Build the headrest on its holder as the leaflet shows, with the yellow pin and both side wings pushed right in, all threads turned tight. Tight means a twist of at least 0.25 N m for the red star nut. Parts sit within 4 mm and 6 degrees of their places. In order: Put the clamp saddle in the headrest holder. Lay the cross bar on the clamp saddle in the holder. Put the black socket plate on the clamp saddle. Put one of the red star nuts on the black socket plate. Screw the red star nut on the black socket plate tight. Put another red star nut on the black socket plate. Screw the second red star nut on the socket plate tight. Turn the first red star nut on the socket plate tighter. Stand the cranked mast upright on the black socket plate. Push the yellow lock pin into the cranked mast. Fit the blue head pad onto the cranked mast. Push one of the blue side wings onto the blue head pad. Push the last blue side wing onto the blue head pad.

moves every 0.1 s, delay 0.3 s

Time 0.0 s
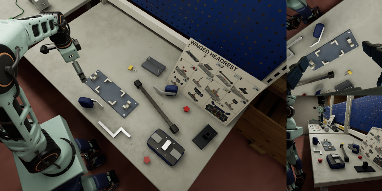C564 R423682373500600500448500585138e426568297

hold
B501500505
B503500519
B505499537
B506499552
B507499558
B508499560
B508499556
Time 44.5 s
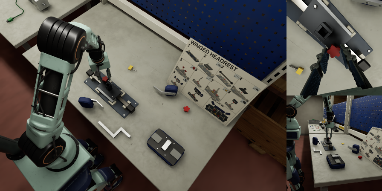C564 R445724387500600501403500478033e449587330

R499502499499511501500
hold
hold
R500500500500500500500
hold
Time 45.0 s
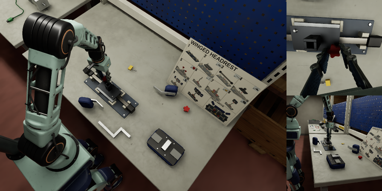C564 R445724387500600500408500540033e442585332

hold
hold
R500500500500500500510
R500500500500500500508
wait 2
R500500500500499500500
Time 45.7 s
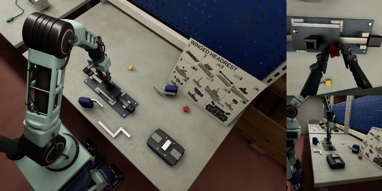C564 R445724387500600500409500540039e442585332

R500501500500483501500
R499501499500462501500
R500501499500452500500
R500500500500450500500
R500500501500450500500
R501500500500450500500
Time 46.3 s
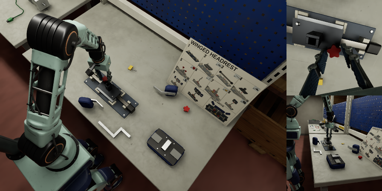C564 R445724387499600500401499513041e445586331

R500500500501449500500
R500499500501449501500
R500500499500450500500
R501500500500453500487
R500500500500486500500
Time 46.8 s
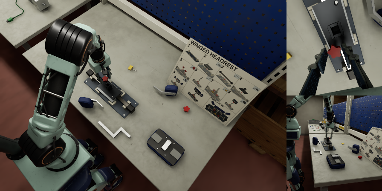C564 R445724387500600500433500425041e454589329

R500500500500528500500
R499500501500549500500e485493504
R499500501500553500500
R500500502500555500493
R500500502499555500504
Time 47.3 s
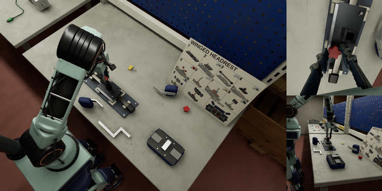C564 R445724387499600499465499406034e458590328

R500500502499554500500
R500500502499554500500
R501500502500555500500
R501500502500552500510
R501500502500518500507
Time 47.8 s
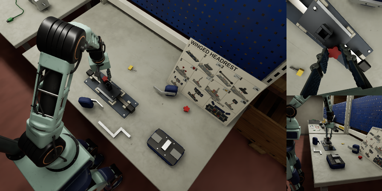C564 R445724386499600500400499490033e446586331

R500500501500474500500
R501500499500451500500
R500500499500447500500
R500500500501446500500e522506494
R500500500501446500500
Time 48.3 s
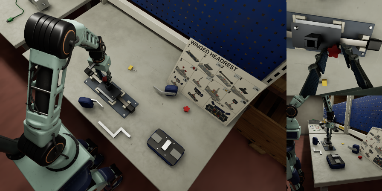C564 R445724387499600500403499523041e444586332

R500500500501446500500
R500500500500446500500
R500500500500447500500
R500500501501450501488
R500500500500483500500
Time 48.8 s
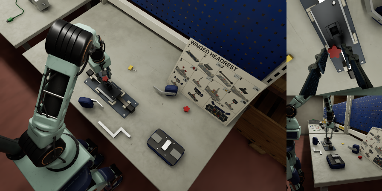C564 R445724387500600500430500428041e455589329

R500501500500526500500
R499500500499549500500
R499500500499554500500
R499500500499554500500
R499501500499554500494
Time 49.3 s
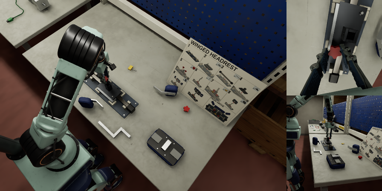C564 R445724387499600500457500410033e457590328

R499501501499555500500
R499501501499555500500
R499501501499554500500e484497505
R499501502500550500510
R500501502500517500508
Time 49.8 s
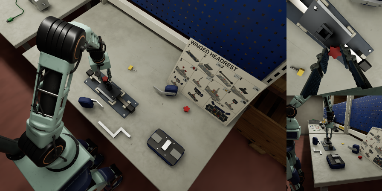C564 R445724387499600500402499481033e448587331

R500500501500474500500
R501500500500451500500
R500500499500446500500
R500500500501446500500
R500500500501446500500
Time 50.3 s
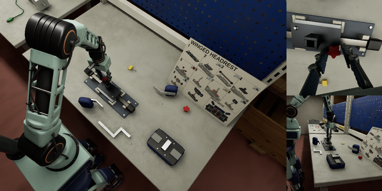C564 R445724387499600500403499524041e444586332

R500500500500447500500
R500500500500447500500
R500500500501447500500e523510493
R500500500501449501488
R501500500500483500500
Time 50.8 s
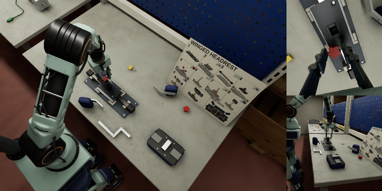C564 R445724387500600500437499422041e456589329

R500500500500526500500
R499500501500549500500
R499500502500554500500
R500500502500555500500
R500500502499555500494
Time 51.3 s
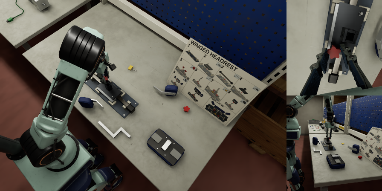C564 R445724386499600500457499410033e458590328

R500500502499555500500
R500500502499555500500
R501501502500555500500
R501501502500552500510
R502500502500519500507
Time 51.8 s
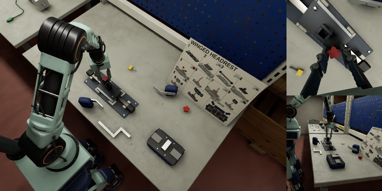C564 R445724386499600499402499480033e449587330

R502500502500476500500
R501500499500452500500
R500500499501447500500
R499500500501445500500
R500500500501446500500e522507495
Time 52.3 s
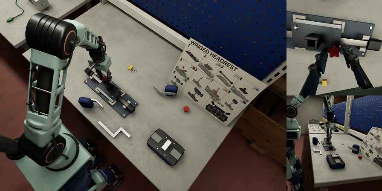C564 R445724387499600499401499514040e446586331

R500500500501448500500
R500500500501446500500
R500501500500447500500
R500501500500448500500
R500500500500465500500
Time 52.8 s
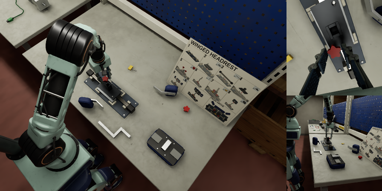C564 R445724387500600500438500422040e457590328

R500499500500486500500
R500500500
hold
R500500500500502500488
R500500500500519500500
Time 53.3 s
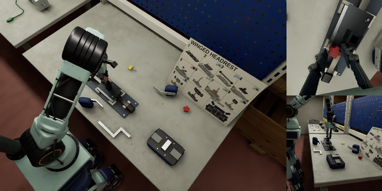C564 R445724387500600500496500400040e462592327

R500499500500541500500
R500499500500551500500
R499499500500554500500
R499499501499554500494
R499499501499554500500
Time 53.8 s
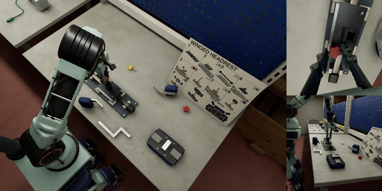C564 R445724387499600500466500406034e459591328

R500499501499553500500
R500499501500554500500
R500500501500554500500
R500500502500550500510e488498503
R500500502500516500507
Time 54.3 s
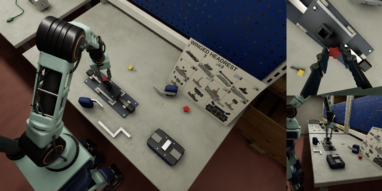C564 R445724387500600500402500481033e448587331

R500499502500474500500
R500500499500451500500
R501500499501446501500
R501501499501446501500
R500500500500447500500
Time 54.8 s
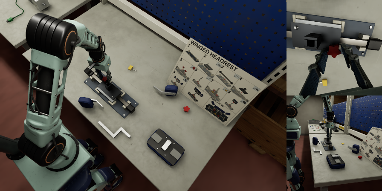C564 R445724387500600500401500514041e446586331

R499500500500446500500
R500500500501446500500
R501500499501447500500
R500500500501450500488
R500500501500484500500
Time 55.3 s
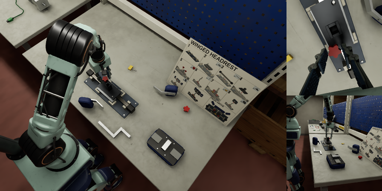C564 R445724387499600500430499428041e455589329

R500501500499527500500
R500500501500549500500
R500500501500554500500
R500500501499555500493
R500500501499555500504
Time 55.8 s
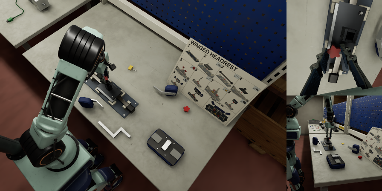C564 R445724387499600500466499406034e459591328

R500500501499555500500e484496506
R500500501499555500500
R501500501499554500500
R501500501499550500510
R501500501500517500507
